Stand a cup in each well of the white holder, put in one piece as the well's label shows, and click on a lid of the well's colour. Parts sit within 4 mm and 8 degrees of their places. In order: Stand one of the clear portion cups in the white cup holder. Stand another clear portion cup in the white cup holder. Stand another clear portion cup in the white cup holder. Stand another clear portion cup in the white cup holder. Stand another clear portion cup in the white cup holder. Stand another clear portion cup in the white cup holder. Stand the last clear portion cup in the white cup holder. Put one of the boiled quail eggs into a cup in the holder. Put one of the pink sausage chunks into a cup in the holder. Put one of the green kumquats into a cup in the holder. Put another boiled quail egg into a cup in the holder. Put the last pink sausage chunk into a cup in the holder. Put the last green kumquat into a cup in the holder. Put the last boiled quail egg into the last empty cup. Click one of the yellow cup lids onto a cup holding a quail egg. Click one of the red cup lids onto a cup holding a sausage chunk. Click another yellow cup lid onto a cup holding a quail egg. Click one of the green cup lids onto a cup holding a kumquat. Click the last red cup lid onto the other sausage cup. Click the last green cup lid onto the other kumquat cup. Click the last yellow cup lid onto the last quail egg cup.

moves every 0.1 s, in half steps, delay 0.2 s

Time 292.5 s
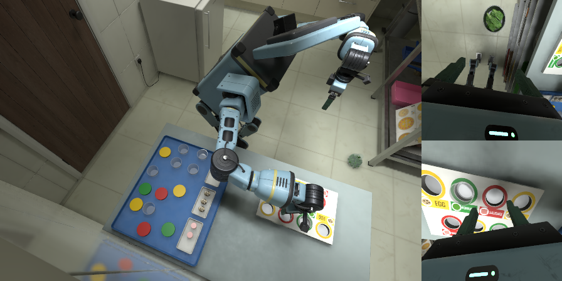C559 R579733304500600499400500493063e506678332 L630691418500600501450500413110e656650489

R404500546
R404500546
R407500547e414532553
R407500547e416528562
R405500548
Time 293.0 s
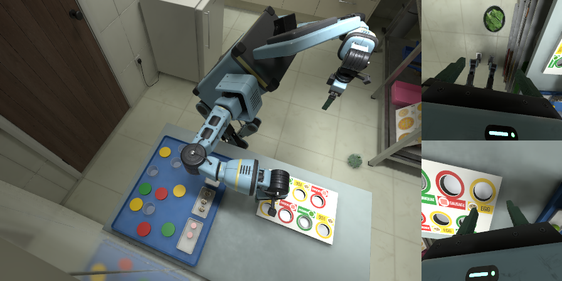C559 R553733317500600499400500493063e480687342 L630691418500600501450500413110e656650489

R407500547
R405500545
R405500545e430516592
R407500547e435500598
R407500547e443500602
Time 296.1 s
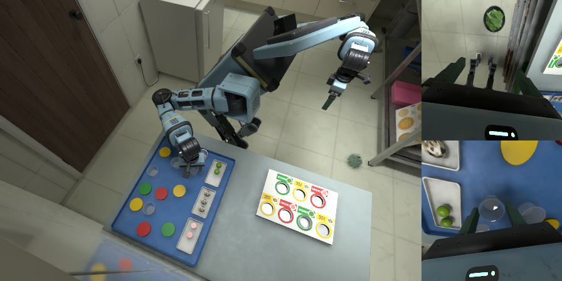C559 R477744354500600500400500493053e442700423 L630691419500600501450500413110e656650489

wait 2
R509474498
R522448495
R547440488
R575448481
R592466477
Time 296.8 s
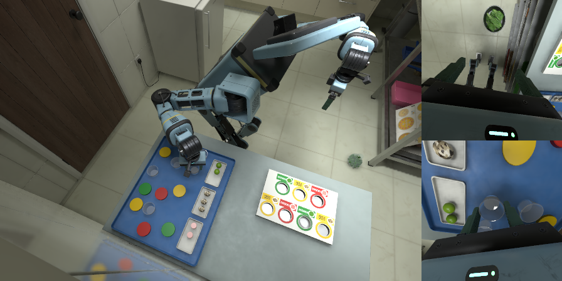C559 R479738353500600500400500493051e442698420 L630691419500600501450500413110e656650489

R598482475
R601492476
R602498477
R602500474
R602502474
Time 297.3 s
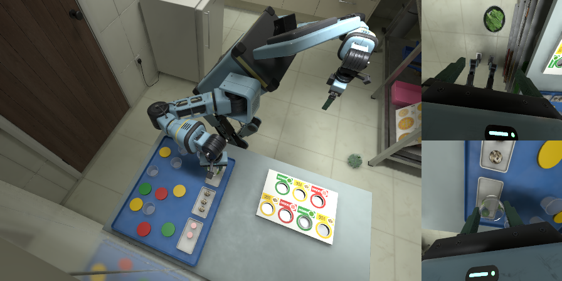C559 R503730348499600500400499493051e443692393 L630691418500600501450500413110e656650489

R602502474
R602500474
R601500476
R601500476
R602500474
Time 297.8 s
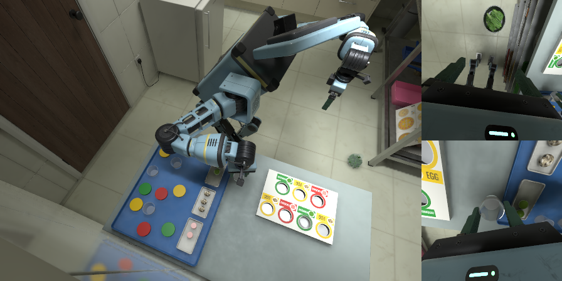C559 R532730341499600500400499493051e458688362 L630691418500600501450500413110e656650489

R602500474
R601500476
R604502476
R604502476
R602502474
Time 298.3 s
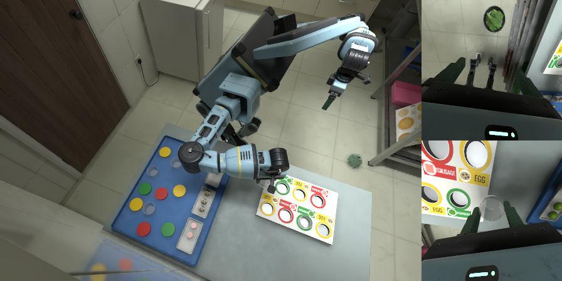C559 R560730335499600500400499493051e483684340 L630691418500600501450500413110e656650489

R601506476
R598508475
R586512477
R570514482
R542516489
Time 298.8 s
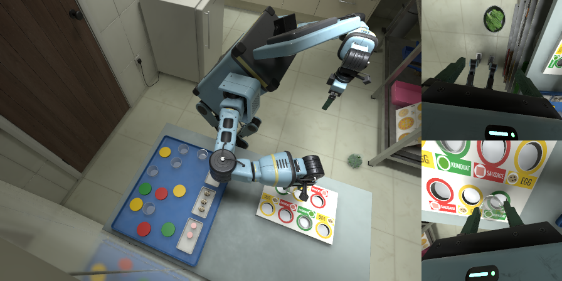C559 R588731328499600500400499494051e511680331 L630691418500600501450500413110e656650489

R519514495
R506508498
R502502499
hold
hold
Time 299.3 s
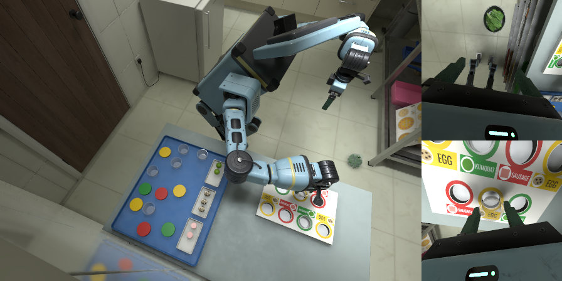C559 R599734326499600500400499493051e522679330 L630691418500600501450500413110e656650489

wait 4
R497500500
hold
hold
hold
R503516500e502494499
R503532500e504494499
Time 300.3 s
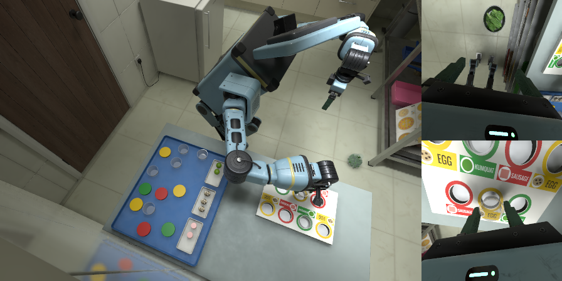C559 R599734326500600500400500493051e521679330 L630691419500600501450500413110e656650489

R502532499e500500500
R500524500
R500516500
R500510500
hold
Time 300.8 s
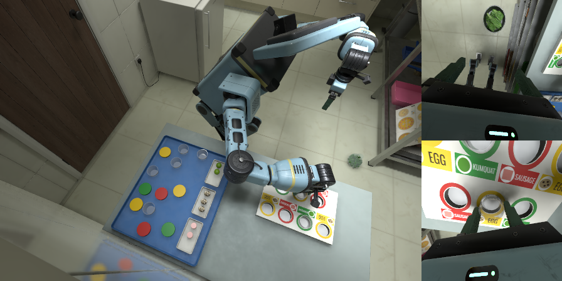C559 R599741326500600500400500493051e522679330 L630691418500600501450500413110e656650489

hold
hold
R500500500500500500512
hold
hold
hold
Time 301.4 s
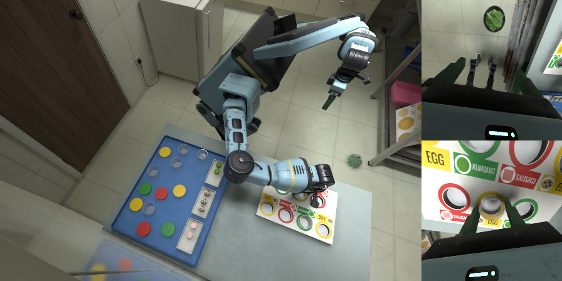C559 R599742325500600500400500493062e522679330 L630691419500600501450500413110e656650489

R498486501
R498458501
R475450504
R434466514
R405486519
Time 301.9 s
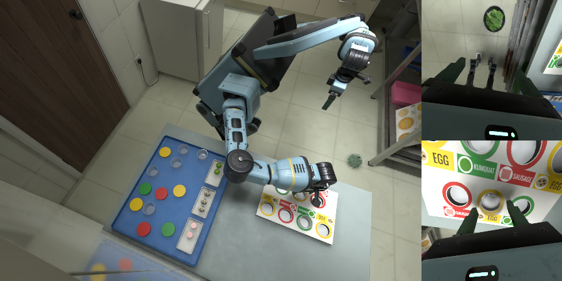C559 R599736326500600500400500493063e522678330 L630691418500600501450500413110e656650489

R397494521
R396498524
R398500526
R396500524
R396500524
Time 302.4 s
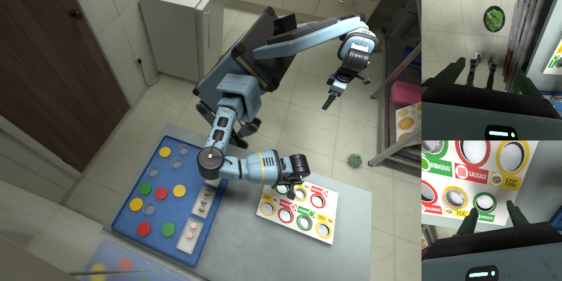C559 R573733331500600499400500493063e498680334 L630691418500600501450500413110e656650489

R398502526e403532558
R398502526
R396500524
R399498524
R399500527e421532594
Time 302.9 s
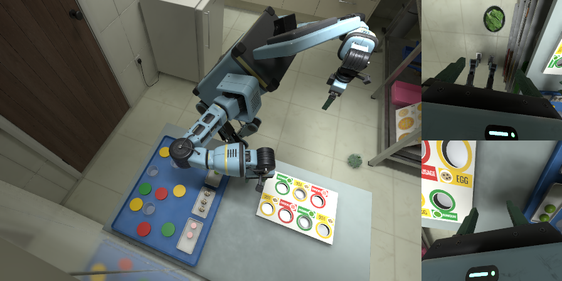C559 R544733338500600500400500493063e471690349 L630691419500600501450500413110e656650489

R399500527e428512602
R399498527e435506608
R399500527e443504615
R399502527e451488618
R399498527e463486620
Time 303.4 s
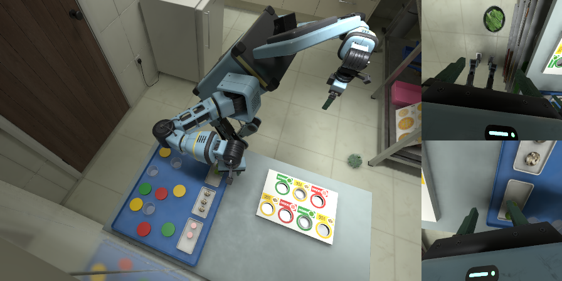C559 R519733344500600500400500493063e450696375 L630691418500600500450500413110e656649489

R400496529e476498617
R400500529e488508612
R400502529e495506606
R400502529e502504601
R400504529e509506588
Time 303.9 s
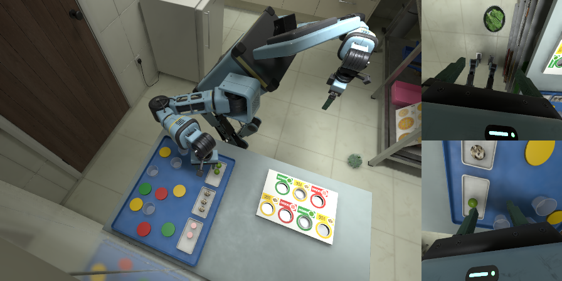C559 R488733352500600500400500493063e441696408 L630691419500600501450500413110e656650489

R401506530
R409510530
R422512524
R444514517
R468514511
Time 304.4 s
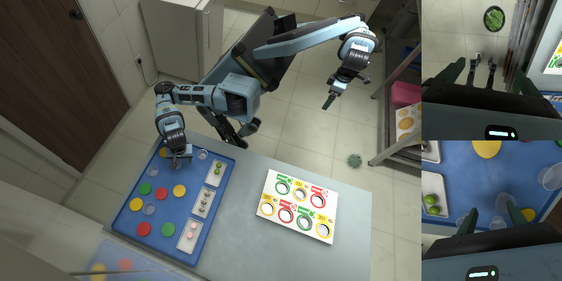C559 R462735360500600500400500493063e444697432 L630691419500600501450500413110e656650489

R487510506
hold
hold
R500500497
hold
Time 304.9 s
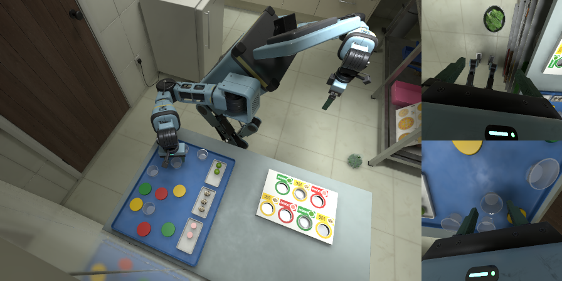C559 R456737362500600500400500493063e445698438 L630691419500600501450500413110e656650489

R500500500
hold
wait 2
R500516500
R498530501
R500528503
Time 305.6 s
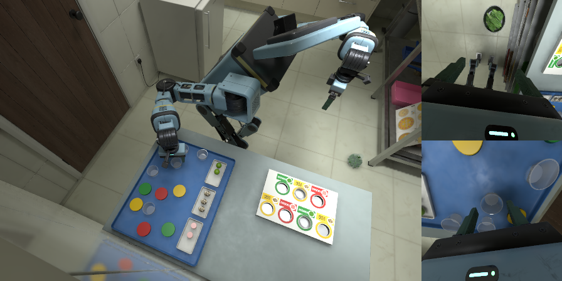C559 R456738362500600500400500493063e445698437 L630691419500600501450500413110e656650489

R501520502
R500514500
R500508500
R500504500
hold
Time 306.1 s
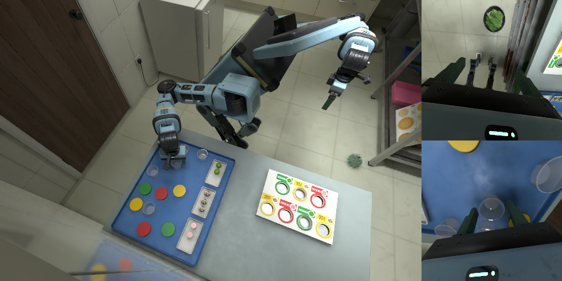C559 R456744362500600500400500493063e446701438 L630691418500600501450500413110e656650489

hold
R500500500500500500486
hold
hold
hold
hold
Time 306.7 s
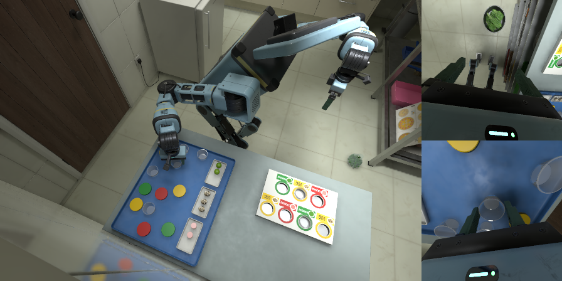C559 R456744362500600500400500493053e446701438 L630691418500600501450500413110e656650489

hold
R509474495
R521448488e488480476
R545442477e483478457
R571450466e481478435
R586462457e481482418
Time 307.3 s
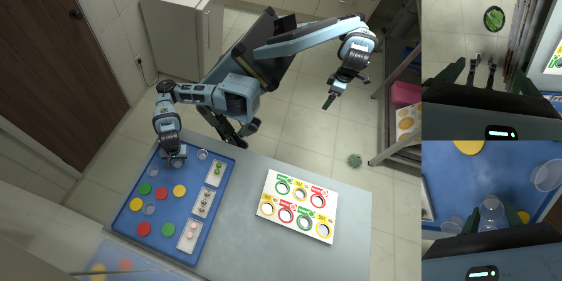C559 R458739361500600500400500493051e445699436 L630691419500600501450500413110e656650489

R591478453e486484409
R593488453e491488402
R593492453
R596498454
R595500452
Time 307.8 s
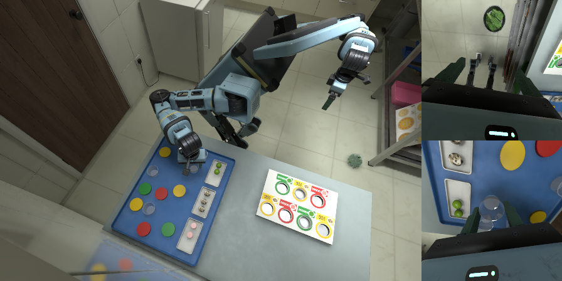C559 R478730351499600500400499493051e441694414 L630691418500600501450500413110e656650489

R595500452
R593502453
R593500453
R595500452
R595500452
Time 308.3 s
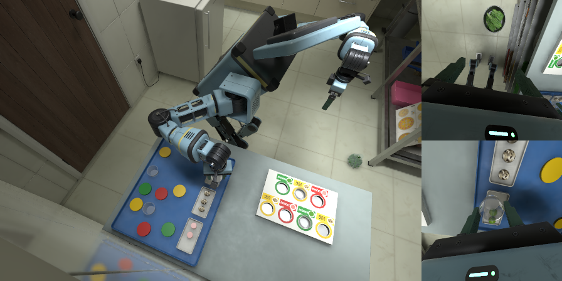C559 R507729337499600500400499493051e446690383 L630691418500600501450500413110e656650489

R593500453499500498500
R593502453
R595502452
R595500452
R595500452
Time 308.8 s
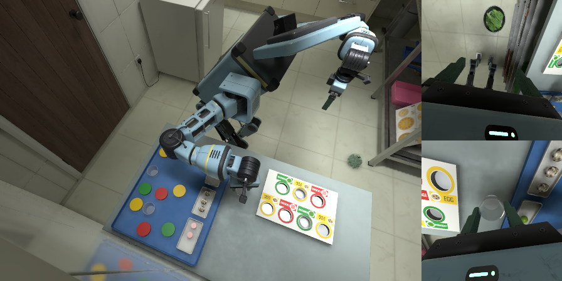C559 R533729325500600500400500494051e463687356 L630691418500600501450500413110e656649489

R593504453
R593506453
R593506453
R592510455
R580514459
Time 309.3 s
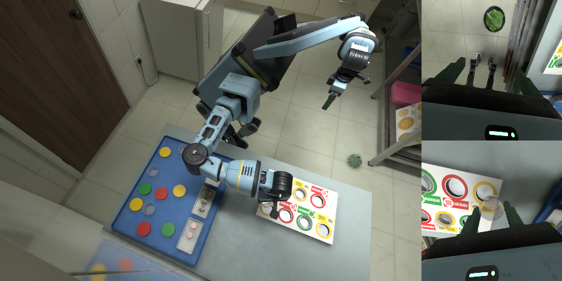C559 R559730312500600500400500494051e487683338 L630691418500600501450500413110e656649489

R563518467
R539518479
R517516489
R503510497
hold
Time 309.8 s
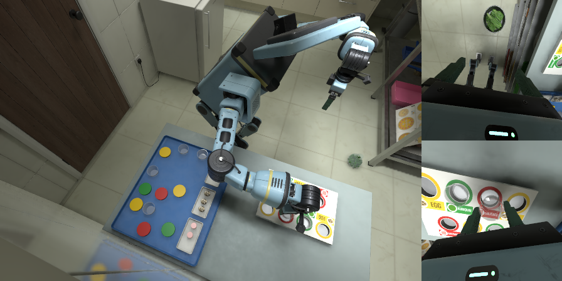C559 R579733303499600500400499494051e507680332 L630691418500600501450500413110e656649489

R499500498
hold
hold
hold
R500516500
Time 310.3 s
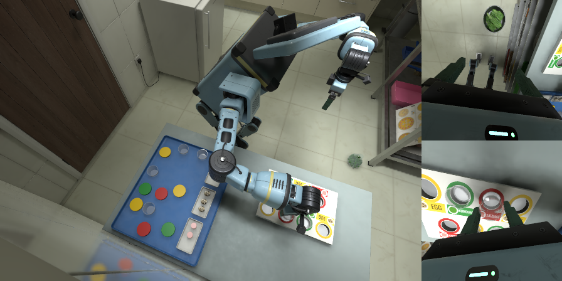C559 R580735302500600500400500494051e508681332 L630691418500600501450500413110e656650489

R500532503
R498532501
R500524500
R500516500
R500508500
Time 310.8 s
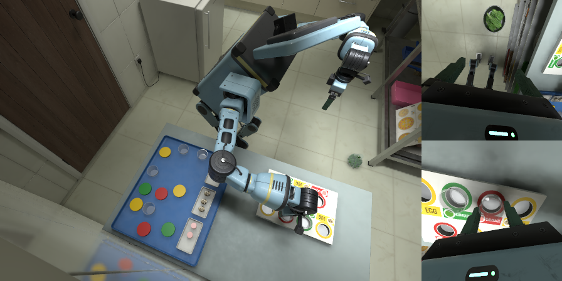C559 R580740302500600500400500494051e507682332 L630691418500600501450500413110e656650489

R500504500
hold
hold
hold
R500500500500500500513
hold
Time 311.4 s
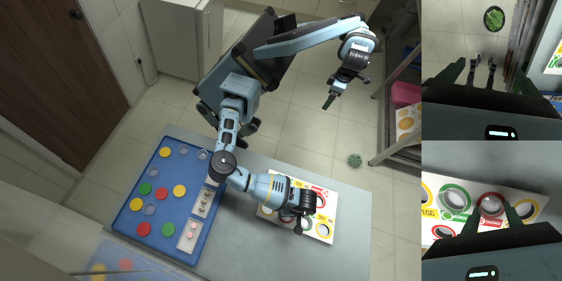C559 R580742302500600500400500494051e508682331 L630691418500600501450500413110e656650489

hold
hold
R498484501
R497458500
R473452501
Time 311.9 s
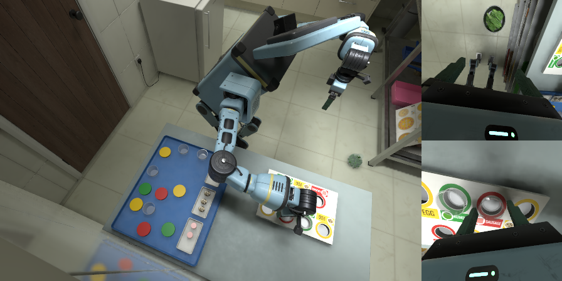C559 R580742302500600500400500494064e508682331 L630691419500600501450500413110e656650489

R431468504
R403486504
R394496505
R395500507
R397500506
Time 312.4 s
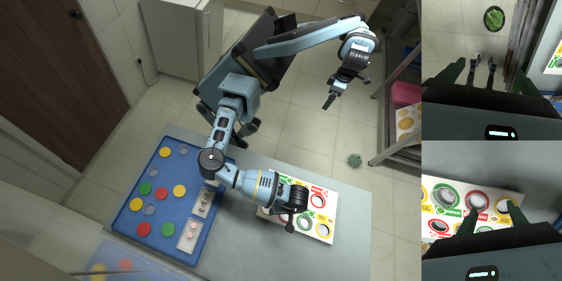C559 R567733303500600499400500494064e496682335 L630691419500600501450500413110e656650489

R396500504
R394500505
R394500505
R396500504
R396498504
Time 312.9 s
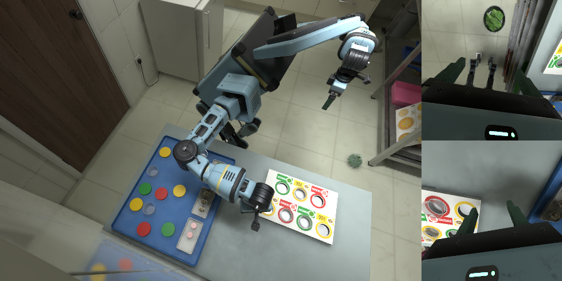C559 R538733304500600499400500493064e473688347 L630691418500600501450500413110e656650489

R396498504
R396500504e454516558
R394500505e458510557
R394500505e466508550
R396500504e469506551
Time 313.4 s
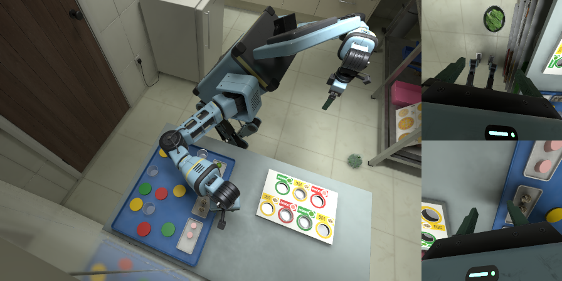C559 R509733305500600500400500493064e459695362 L630691418500600501450500413110e656650489

R396500504
R394498505
R394500505
R396500504
R396500504
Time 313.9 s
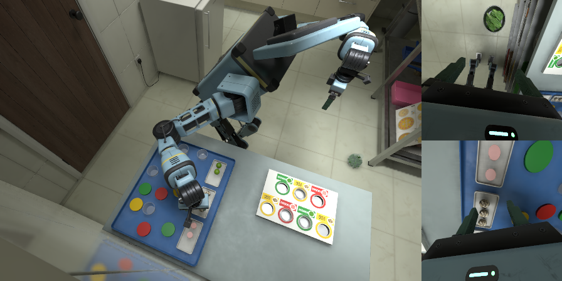C559 R479733306500600500400500493064e450697376 L630691419500600501450500413110e656650489

R396502504
R394504505
R394506505
R404508505
R418512504
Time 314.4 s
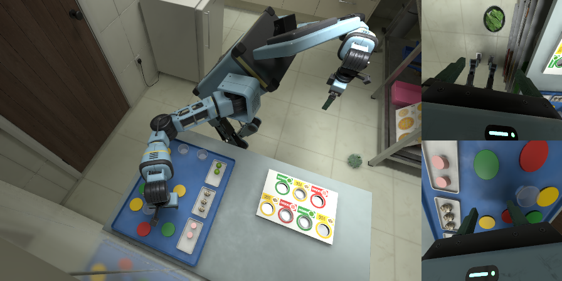C559 R450734307501600500400501493064e447696383 L630691419500600501450500413110e656650489

R442514501
R467514501
R487510500
hold
hold
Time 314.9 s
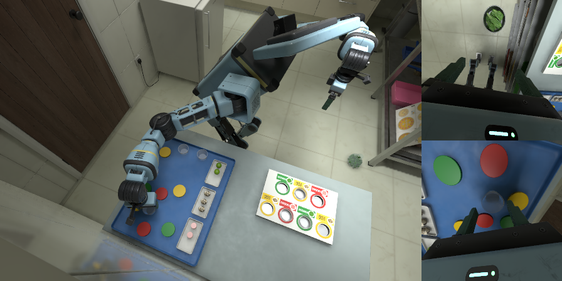C559 R431737308501600500400501493064e447695383 L630691418500600501450500413110e656650489

hold
R499500498
hold
hold
hold
R502514499
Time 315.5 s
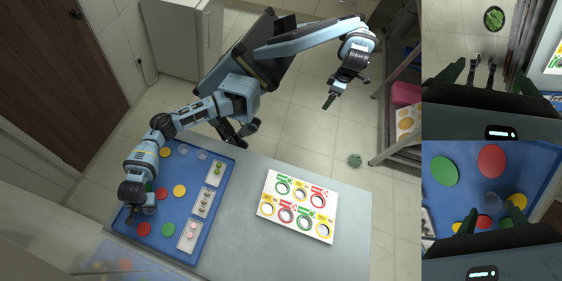C559 R431738308500600500400500494064e447695383 L630691418500600501450500413110e656650489

R503528497
R503530497
R502520499
R500514500
R500508500
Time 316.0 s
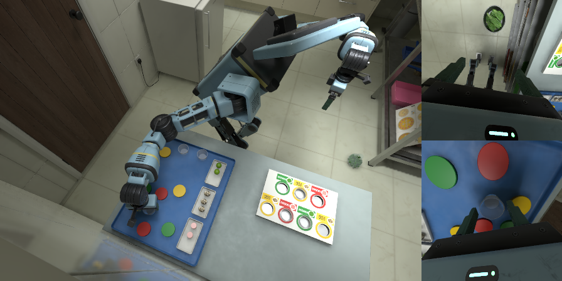C559 R431743307500600500400500493064e447697383 L630691418500600501450500413110e656650489

hold
hold
R500500500500500500485
hold
hold
hold
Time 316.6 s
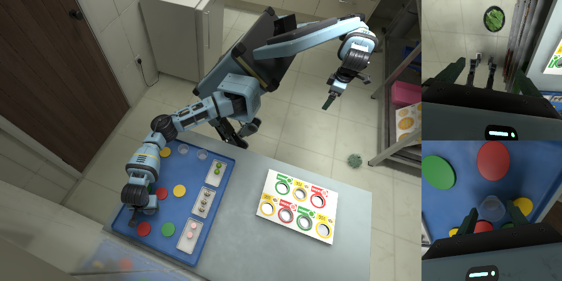C559 R431744307500600500400500494063e447698383 L630691419500600501450500413110e656650489

hold
hold
R508474501e496480501
R524446504e493474508
R553440509
R580448513
